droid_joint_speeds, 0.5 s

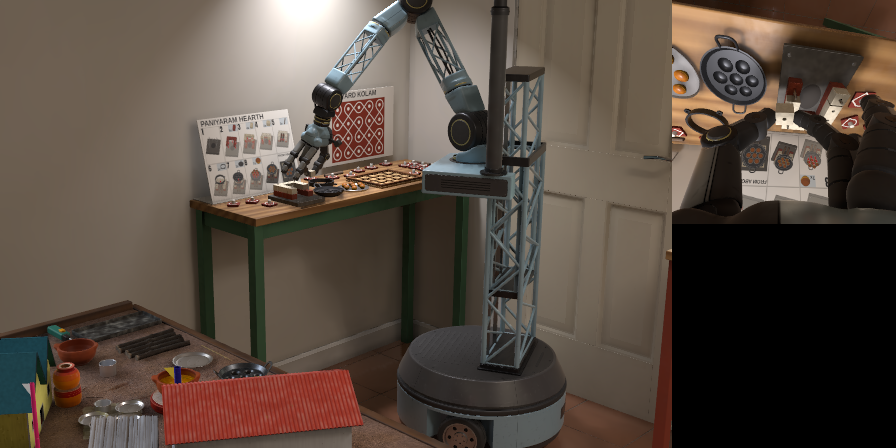R joints 28 29 54 125 -59 39 -2, 620 129 110, 26 -8 -96, 34 94 2, 21, tips 0 -22 176, 30 105 171, 0 22 178, -30 106 171. Torso joints 474. Base. Camera -699 3164 770, 36 -90 -25, -93 -37 0

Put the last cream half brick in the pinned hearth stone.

[-0.09, 0.07, -0.02, -0.01, -0.10, 0.04, 0.23, 0.96, 0.000, 0.000, 0.000, 0.000, 0.000, 0.000, 0.000, 0.000, 0.000, 0.000, 0.000, 0.000, 0.001, 0.000, 0.000, 0.000]
